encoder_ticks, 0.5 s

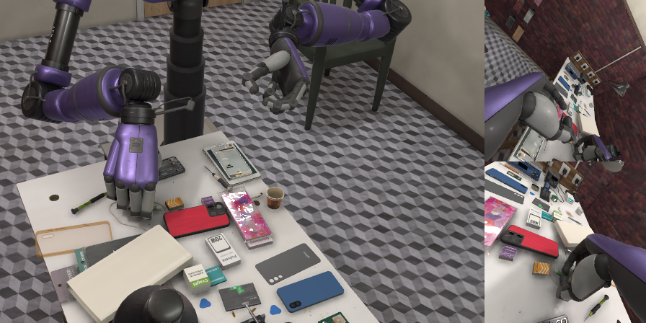R joints 25 28 -14 116 8 -100 45, 744 -455 5, 0 0 -100, 88 -47 0, 0, tips 29 64 195, 34 97 198, 8 76 129, -17 70 115, -38 68 104. L joints 64 31 -79 129 4 -65 166, 689 -101 243, 31 -94 -18, -88 -35 33, 10, tips 29 -56 196, 30 -109 198, 11 -76 130, -17 -70 116, -37 -68 105. Torso joints 397. Camera 1810 -852 1126, -65 42 -64, 48 87 8
2333,2371,1883,3370,2137,905,2561,0,29,64,195,34,97,198,8,76,129,-17,70,115,-38,68,104,2772,2404,1148,3511,2091,1313,3936,10,29,-56,196,30,-109,198,11,-76,130,-17,-70,116,-37,-68,105,397

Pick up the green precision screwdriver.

2343,2371,1885,3376,2141,890,2559,0,30,69,194,33,93,197,11,76,118,-17,71,105,-37,71,95,2765,2400,1154,3508,2089,1313,3930,9,29,-56,196,30,-108,198,11,-76,130,-17,-71,116,-38,-68,105,398
